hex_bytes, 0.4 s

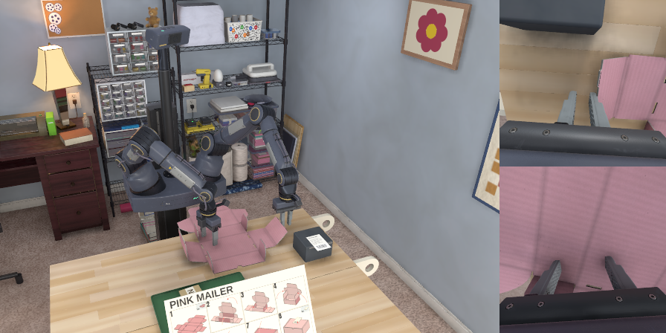R -161 1105 1489, 0 100 0, 66 0 -76, 69. L 162 1063 1544, 1 100 0, -93 1 -36, 19. Base. Camera 1120, 0 46 89, 100 -1 0

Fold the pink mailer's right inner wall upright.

8008008008008008005DE806916781800800800D0C800800800
